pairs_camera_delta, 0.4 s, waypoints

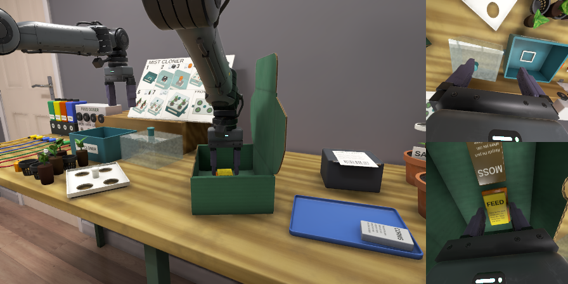R 35 81 736, 1 97 24, -100 2 -1, 54. L -320 -137 893, 2 97 24, -85 -12 52, 94. Base. Camera 294, -2 -97 -24

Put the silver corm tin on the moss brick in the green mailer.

R: position x=-1 y=-61 z=-28 rotation rx=+0.2 ry=-1.2 rz=-0.3 grip=+6 | L: position x=+0 y=+0 z=+0 | base forward=+0 left=+0 turn_left=+0.0
